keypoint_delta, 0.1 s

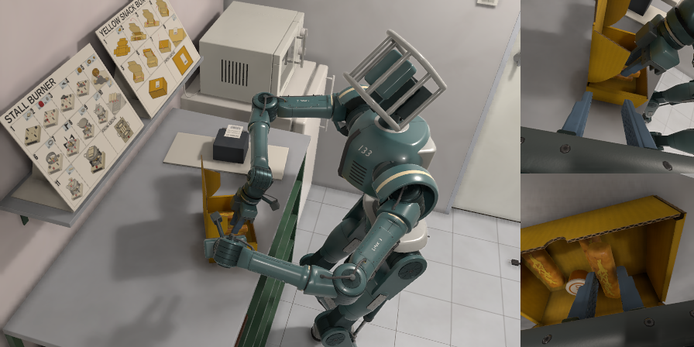R -23 1234 1204, -34 94 -6, 16 0 -99, 27. L -51 1133 1042, -9 64 76, 99 -4 15, 40. Base. Camera 1308, 3 64 77, 100 -5 0

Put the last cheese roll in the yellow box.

R504527473500500495499500504 L500500500 B500500500
